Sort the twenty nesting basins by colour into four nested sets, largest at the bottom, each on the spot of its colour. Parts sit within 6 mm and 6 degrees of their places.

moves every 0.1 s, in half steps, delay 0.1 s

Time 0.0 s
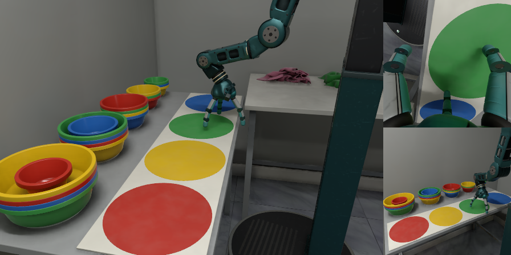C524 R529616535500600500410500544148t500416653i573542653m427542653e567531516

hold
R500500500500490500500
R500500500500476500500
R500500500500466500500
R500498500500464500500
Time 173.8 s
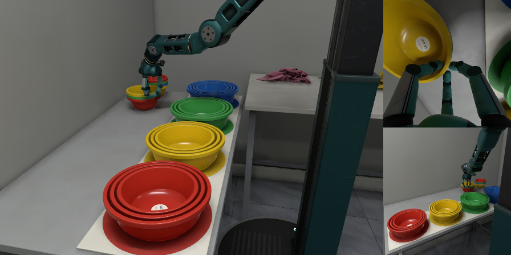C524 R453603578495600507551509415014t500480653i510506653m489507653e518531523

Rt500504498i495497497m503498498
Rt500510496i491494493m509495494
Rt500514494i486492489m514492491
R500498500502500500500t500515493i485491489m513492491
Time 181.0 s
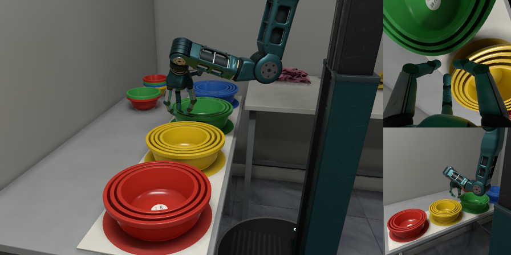C524 R485595513499599512517512402029t500476652i520511652m480511652e553553491

R459498595500480502500
R457498595502480502500
R457500595502478500500
R457500595500476500500
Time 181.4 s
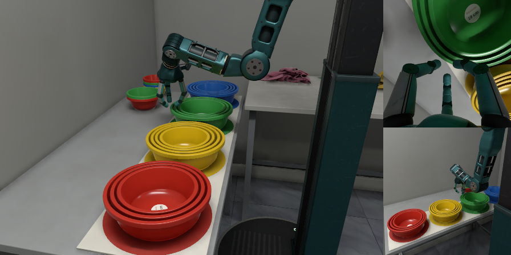C524 R476595534497599510531511405029t500476652i520511652m480511652e545551497

R457500595500476502500
R457502595500476502500
R457502595500476500500
R457502595500476500500
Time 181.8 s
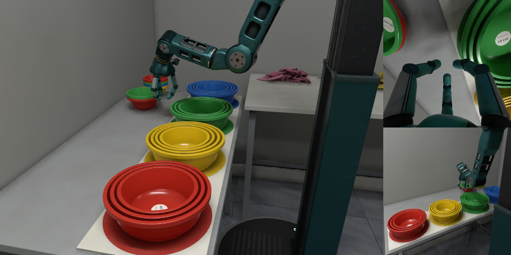C524 R466596555496600508547509412029t500476652i520511652m480511652e534546507

R457504591500476502500
R462506579500480502500
R470506561500484502500
R477506543500486502500
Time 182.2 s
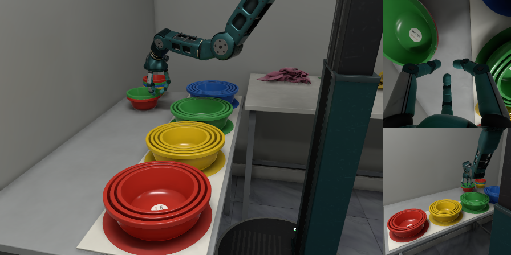C524 R458597574495600507560508420029t500476652i520511652m480511652e525538520

R485508526502490500500
R492506512502496500500
hold
hold
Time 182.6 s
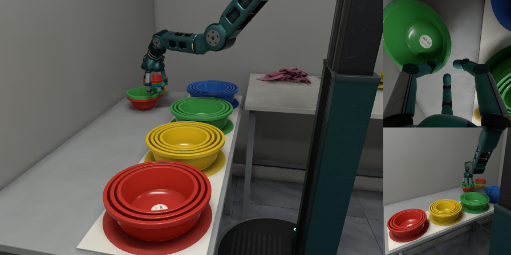C524 R455598579495600507564508424029t500476652i520511652m480511652e523534523

hold
hold
R500514500
R500528500t500503500i498499500m502499500
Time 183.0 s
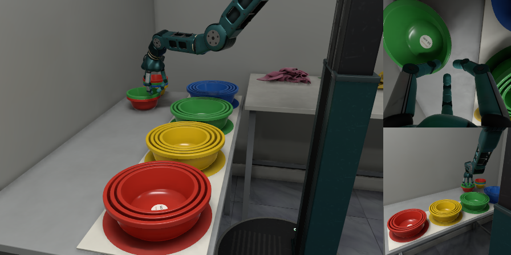C524 R455598579494600507564509424029t500476652i520511652m480511652e523534523

R500532500t500505500i496497500m504498500
R500528500t500505500
R500518500t500505500i495497500m504498500
R500508500t500502500i495497500m504498500
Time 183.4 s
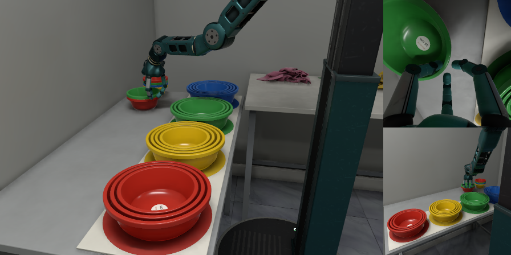C524 R456605579495600507564508424021t500481652i516509653m484510652e522533524

Rt500499500i495497500m504498500
Ri495497500m504498500
Ri499500500m504498500
Rm504498500
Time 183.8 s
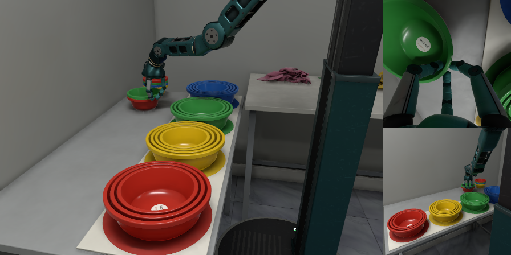C524 R456606579495600507564509424014t500481653i511506653m488507652e522533524

Rm504498500
Rt500501499i498499499m501499499
Rt500506498i492495496m506496496
Rt500511495i486492492m512493492
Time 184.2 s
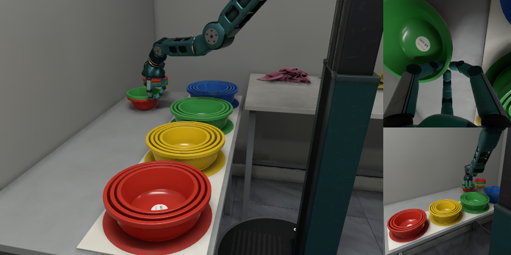C524 R456606579495600507564509424012t500481652i511506652m490506652e522533524

R500498500502500502500t500514494i484491490m515491490
R500486500510500510500i487492492m513493492
R500472498520500517500m511493493
R502464496520500517500
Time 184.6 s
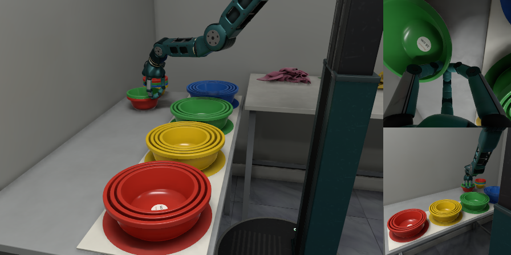C524 R455604580490599512563516424006t500482652i507504651m493504650e527539520

R502458496516500514500t500514493i489493493
R502448498510500508500
R500444500i489493493m510493494
R500456502i489493493m510493494
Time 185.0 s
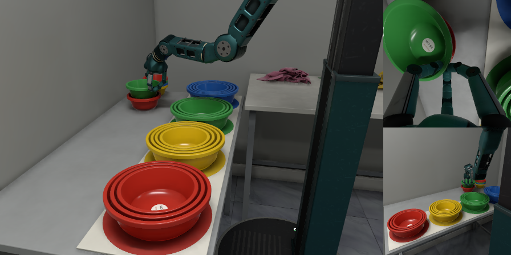C524 R456593579481596523561529427005t500482652i506504651m493504650e531543515

R500470500i490493493m509493494
R500484500i490492493m509493494
R500494500t500515493i490492493m509492494
R500498500i490492493m509492494
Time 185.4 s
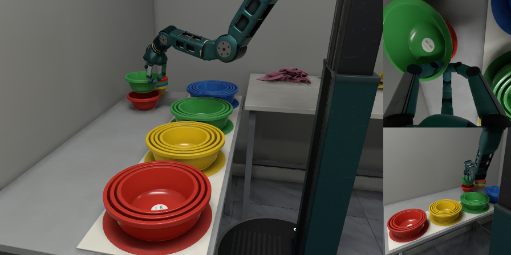C524 R455587579481596522561529427005t500482652i506504651m493504650e531542516

Ri490492493m509492494
R500498498500502500500i490492493m508492494
R502488486498514498500t500515492i490492493m508492494
R505478470496526498500i490492493m508492494
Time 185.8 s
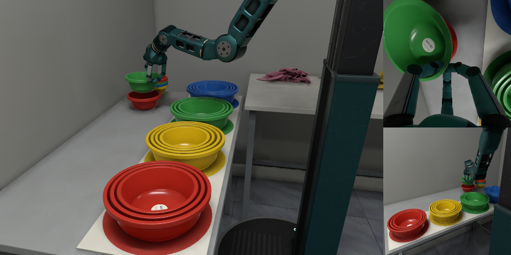C524 R456587579482596522560528425005t500482653i506504651m493504650e530542515

R509478460494532496500i491491493m508492494
R513486458492536496500i491491493m508491494
R511490460492536496500i491491493m507491494
R511492462492536496500i491491493m507491494
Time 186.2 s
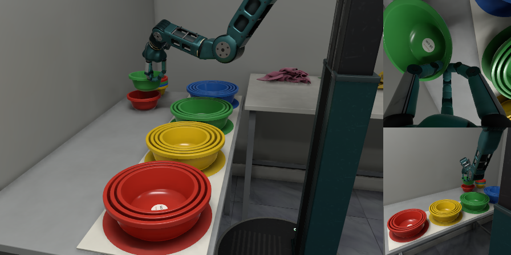C524 R458583571489597521543524413005t500482652i507504651m493504650e529542512

R511494464494536496500i491491493m507491494
R511496464494536496500i491491494m507491495
R511496464496536498500i491491494m507491495
R511496464500536498500i491491494m507491495
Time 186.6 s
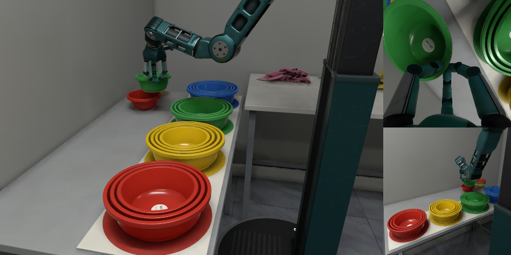C524 R461582562497598518514518403005t500482652i507504651m493504650e524541508

R513498464500538498500i491491494m507491495
R515498466500538500500i491491494m506491495
R517498468500536500500i492491494m506491495
R523498463498536498500t500516492i492491494m506491495
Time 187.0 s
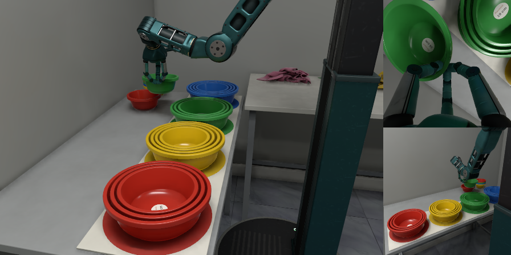C524 R464581554502598518486519403006t500482652i507504651m493504651e522540505

R533498457498536498500i492491493m506490495
R545500451500530498500i492491494m506490495
R564500442500510498500t500515492i492491494m506490495
R578500436500490500500i492491494m506490495
